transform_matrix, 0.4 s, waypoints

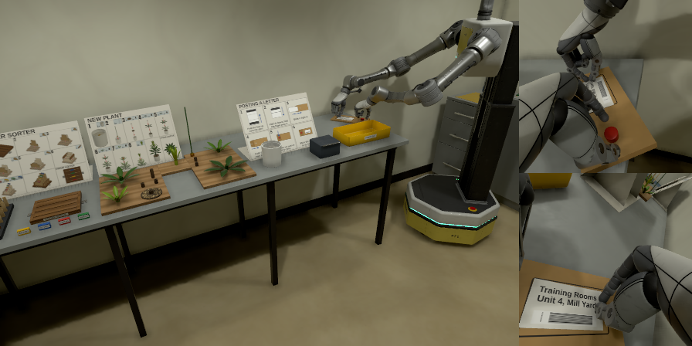R 783 20 783, 0 0 -100, 67 75 0, 0, tips 18 43 131, 18 60 133, 7 47 77, -11 43 68. L 632 64 796, -11 -35 -93, -96 28 1, 22, tips 14 -24 134, 16 -77 135, 7 -47 80, -11 -43 71. Base. Camera 709 2234 1530, 25 -85 -47, -97 -25 -5
right matrix: -0.745 0.667 0.000 0.783 0.667 0.745 -0.004 0.020 -0.003 -0.004 -1.000 0.783; gripper: 0.000; thumb: 0.018 0.043 0.131; index: 0.018 0.060 0.133; middle: 0.007 0.047 0.077; ring: -0.011 0.043 0.068
left matrix: -0.259 -0.959 -0.114 0.632 -0.891 0.283 -0.354 0.064 0.372 0.010 -0.928 0.796; gripper: 0.022; thumb: 0.014 -0.024 0.134; index: 0.016 -0.077 0.135; middle: 0.007 -0.047 0.080; ring: -0.011 -0.043 0.071
base: 0.000 0.000 0.000

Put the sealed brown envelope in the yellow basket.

right matrix: -0.745 0.667 -0.004 0.781 0.667 0.745 -0.009 0.019 -0.003 -0.009 -1.000 0.779; gripper: 0.014; thumb: 0.015 0.028 0.135; index: 0.015 0.073 0.137; middle: 0.007 0.047 0.080; ring: -0.011 0.044 0.072
left matrix: -0.259 -0.959 -0.115 0.634 -0.891 0.283 -0.354 0.062 0.372 0.011 -0.928 0.785; gripper: 0.023; index: 0.017 -0.078 0.135; ring: -0.011 -0.043 0.070
